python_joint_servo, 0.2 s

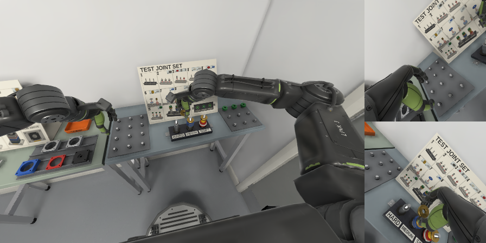R joints 89 40 -85 113 59 -75 60, 498 -91 943, 0 -1 -100, 96 28 0, 28, tips 15 23 124, 24 66 126, 6 67 125, -10 42 56, -22 42 51. L joints 106 62 -100 128 65 -72 66, 449 210 969, 1 -1 -100, -100 8 -1, 53, tips 15 -13 124, 24 -81 126, 6 -81 125, -10 -40 66, -21 -39 59. Torso joints 364. Base. Head -10 48. Camera 100 -13 1331, 66 -12 -75, -17 -98 0
right.servo_j([1.556, 0.694, -1.492, 1.975, 1.030, -1.303, 1.055])
right.gripper.move(0.028)
right.move_thumb(0.015, 0.023, 0.124)
right.move_index(0.024, 0.066, 0.126)
right.move_middle(0.006, 0.067, 0.125)
right.move_ring(-0.010, 0.042, 0.056)
right.move_little(-0.022, 0.042, 0.051)
left.servo_j([1.854, 1.087, -1.737, 2.228, 1.139, -1.249, 1.152])
left.gripper.move(0.053)
left.move_thumb(0.015, -0.013, 0.124)
left.move_index(0.024, -0.081, 0.126)
left.move_middle(0.006, -0.081, 0.125)
left.move_ring(-0.010, -0.040, 0.066)
left.move_little(-0.021, -0.039, 0.059)
torso.move(0.364)
base.move(0.000, 0.000, 0.000)
head.move(-0.174, 0.839)

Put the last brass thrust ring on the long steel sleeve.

right.servo_j([1.529, 0.601, -1.505, 1.959, 0.973, -1.328, 1.129])
right.gripper.move(0.013)
right.move_thumb(0.016, 0.039, 0.121)
right.move_index(0.022, 0.056, 0.123)
right.move_middle(0.006, 0.060, 0.122)
left.servo_j([1.855, 1.086, -1.737, 2.229, 1.140, -1.249, 1.153])
